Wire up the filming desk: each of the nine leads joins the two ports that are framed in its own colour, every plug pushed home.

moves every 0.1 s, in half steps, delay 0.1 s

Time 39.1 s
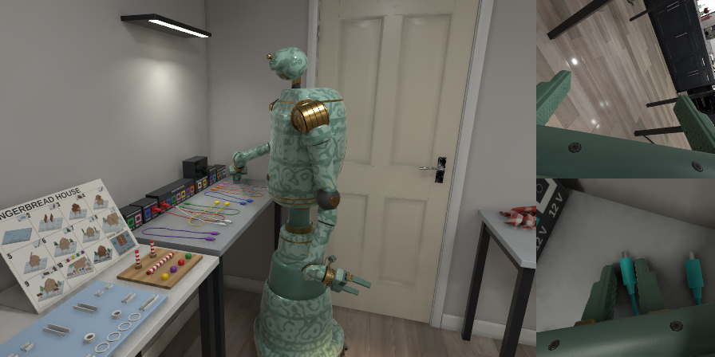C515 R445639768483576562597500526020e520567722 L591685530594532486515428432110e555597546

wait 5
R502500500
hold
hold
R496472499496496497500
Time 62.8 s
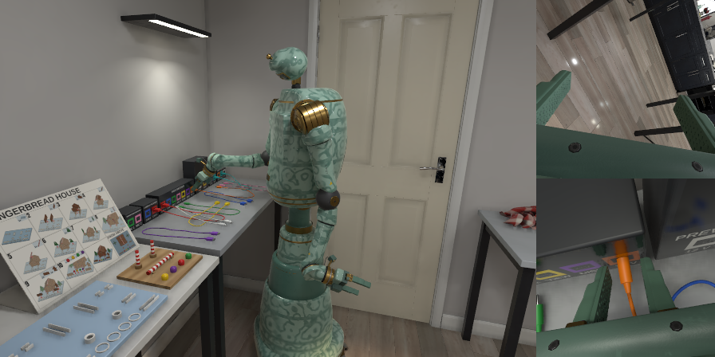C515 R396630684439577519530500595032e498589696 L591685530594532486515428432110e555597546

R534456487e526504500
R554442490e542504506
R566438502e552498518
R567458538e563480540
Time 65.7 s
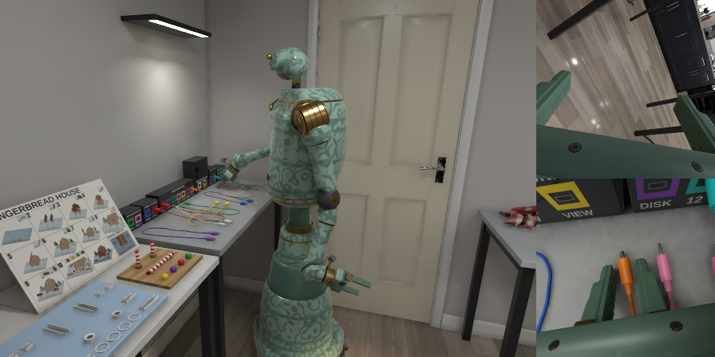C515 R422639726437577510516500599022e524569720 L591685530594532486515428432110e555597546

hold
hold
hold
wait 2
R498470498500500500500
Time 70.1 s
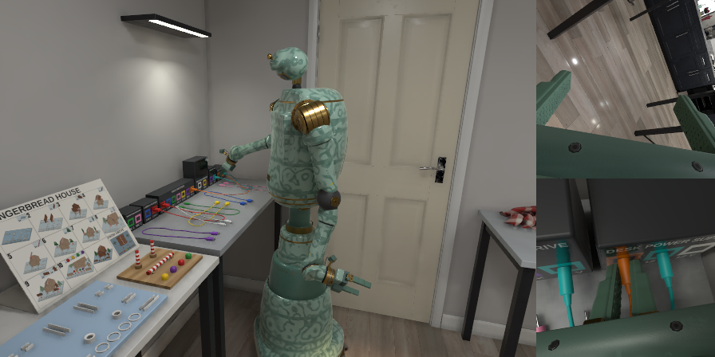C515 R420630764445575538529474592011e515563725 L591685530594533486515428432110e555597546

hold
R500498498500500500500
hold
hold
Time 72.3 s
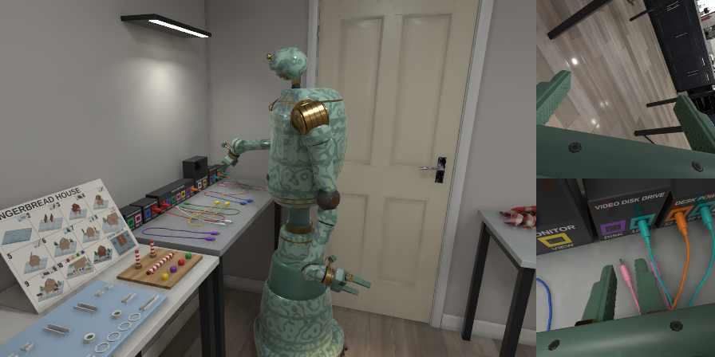C515 R426616727448577537537482591021e525573717 L591685530594532486515428432110e555597546

R473502383494504501500e455558451
R473502383494504499500e450560440
R473500383494504499500e448560427
R473500385496504501500e449556420
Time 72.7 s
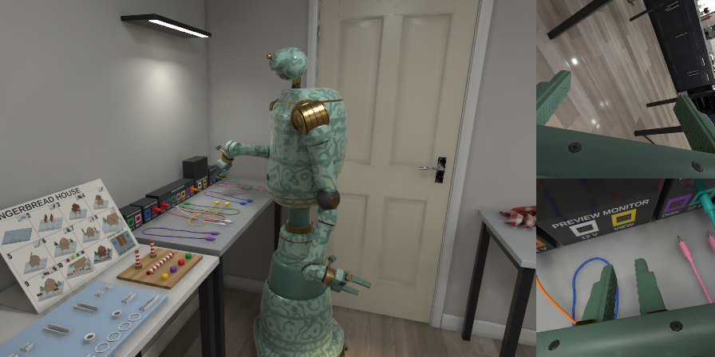C515 R421617704449578536540485590021e518582708 L591685530594532486515428432110e555597546

R475502385496504501500
R475502383494504501500
R475500383494504501500
R475500385494504501500
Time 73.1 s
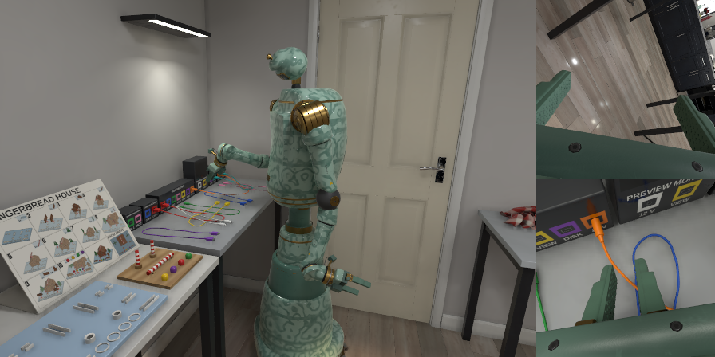C515 R416617679449579535543488589021e507593689 L591685530594532486515428432110e555597546

R475502385494506499500
R475502383494506499500
R475502383496504501500
R475504385494504501500
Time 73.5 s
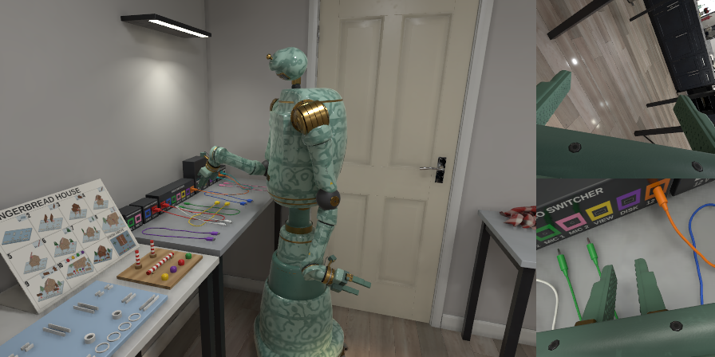C515 R410618653451580534547492588021e497597667 L591685530594532486515428432110e555597546

R475508385492506501500
R478516393491506503500
R486530429491506503500
R496540471494506501500
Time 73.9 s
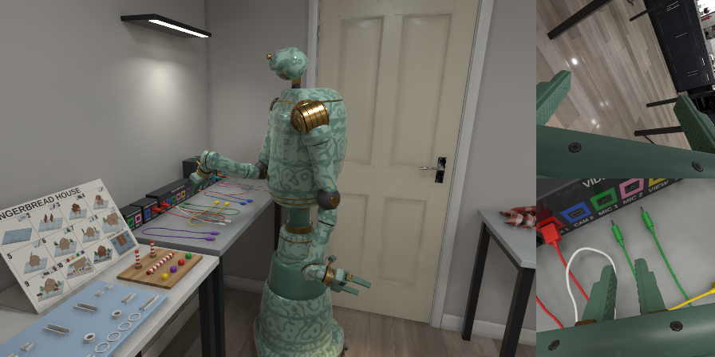C515 R405620628452581532551496586021e489595650 L591685530594532486515428432110e555597546

R499530494496502501500
hold
R502502500498500500500
hold
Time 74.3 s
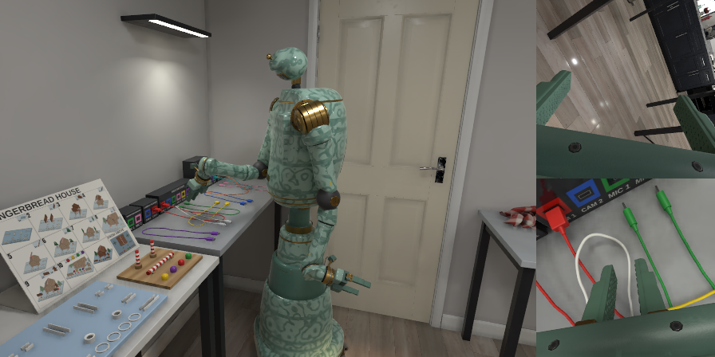C515 R404626624452582531553499585021e488595649 L591685530594532486515428432110e555597546

R497502504500498500492
R484516512500492500500
R469532520500486502500
R464542521498482502500
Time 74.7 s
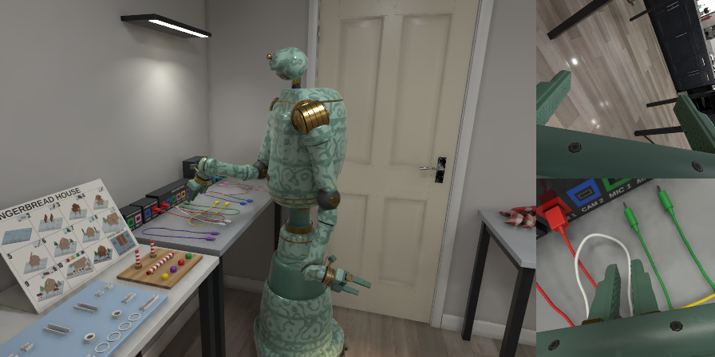C515 R403627625451582530551499586013e487595651 L591685530594532486515428432110e555597546

R469544520498484500500
R480538513500490500500
R489532506
R496522501
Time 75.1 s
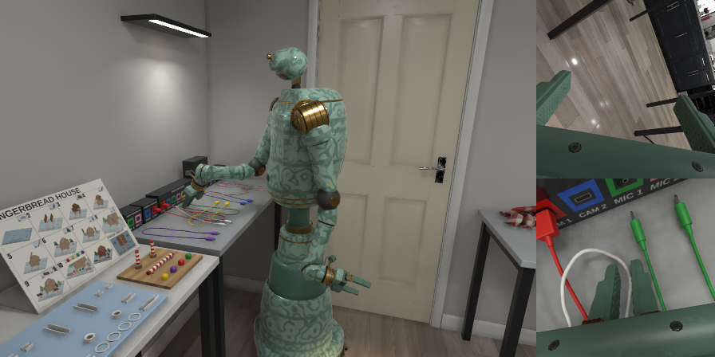C515 R396636629448582524542500591013e483593659 L591685530594532486515428432110e555597546

R500514500498498500500
hold
R500502500
hold
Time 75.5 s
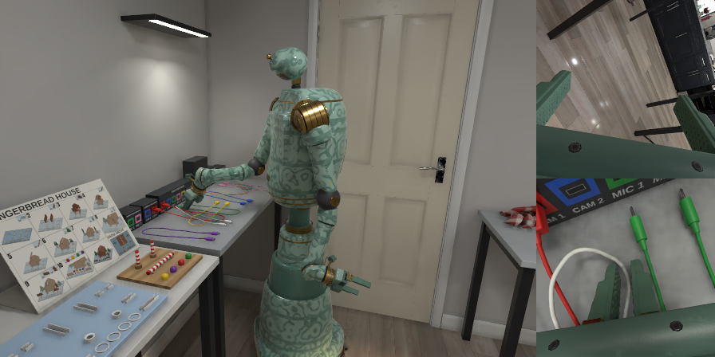C515 R395640629448582523541500591013e482593660 L591685530594532486515428432110e555597546

hold
R500500500500500500487
hold
hold
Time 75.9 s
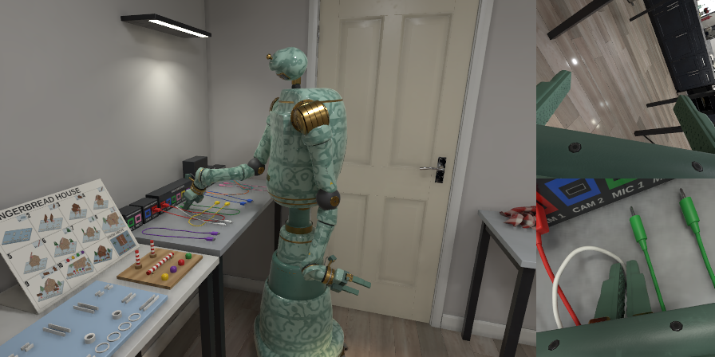C515 R395640629448582523541500591003e482593660 L591685530594532486515428432110e555597546

hold
hold
hold
hold
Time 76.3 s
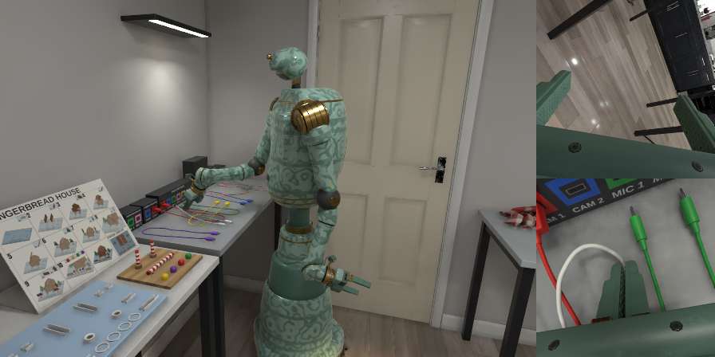C515 R395640629448582523541500591003e482593660 L591685530594532486515428432110e555597546

R503470492501500504500
R509438481504500511500
R528420462511502522500
R547414446515502533500
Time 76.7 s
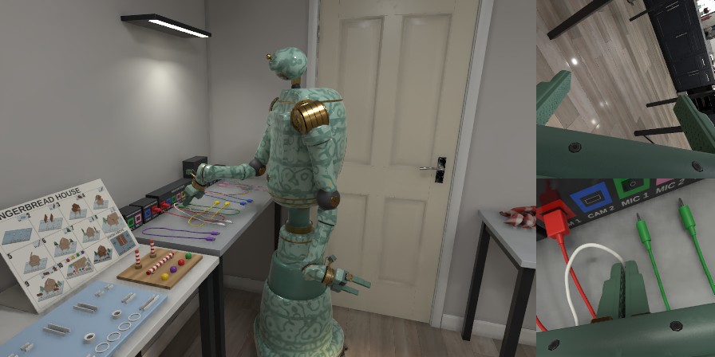C515 R398629625441576526541501591002e485595657 L591685530594532486515428432110e555597546

R551408441518502541500
R549402443520502543500
R539390455520502543500
R527378470518502539500
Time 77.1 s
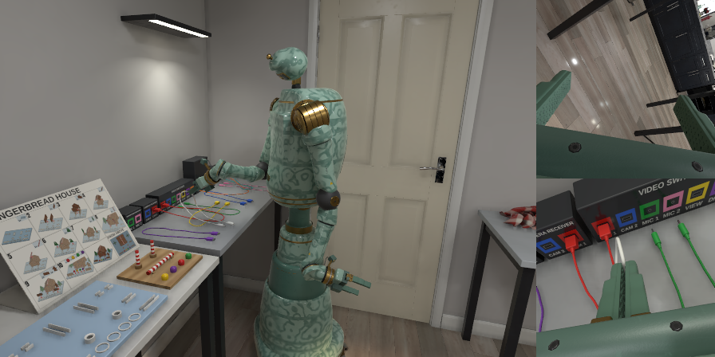C515 R408611614423554534542501591002e492596652 L591685530594532486515428432110e555597546

R515374484515502535500
R507370495513502532500
R502368500516502531500
R500368500516502531500
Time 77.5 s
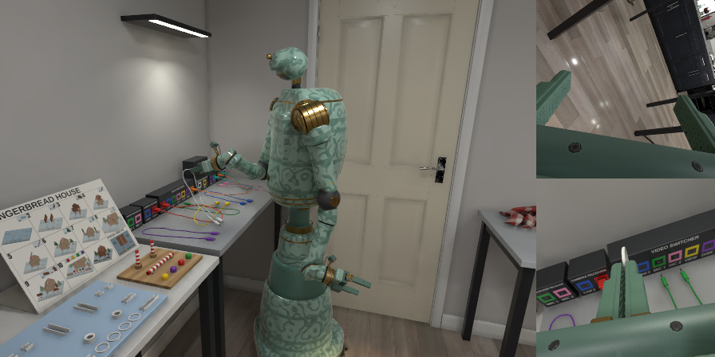C515 R411583611413529540542502591002e491596648 L591685530594532486515428432110e555597546

R498368500514502530500
R498372502512502528500
R497382504512500526500
R498396502511500524500e445472500
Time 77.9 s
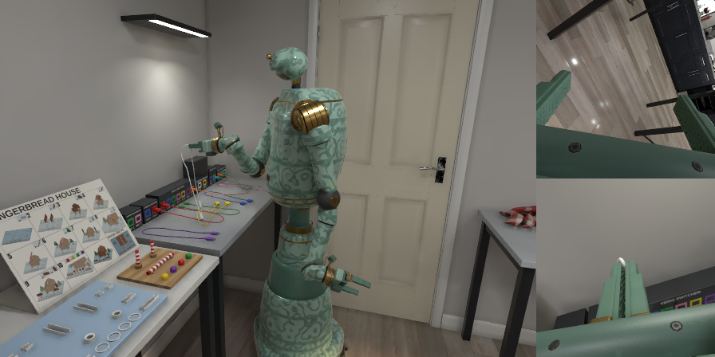C515 R411555611410507543543502590002e482592645 L591685530594532486515428432110e555597546

R498410502509502520500e450470498
R498418502507502517500
R498428500508500515500
R498434502508500515500
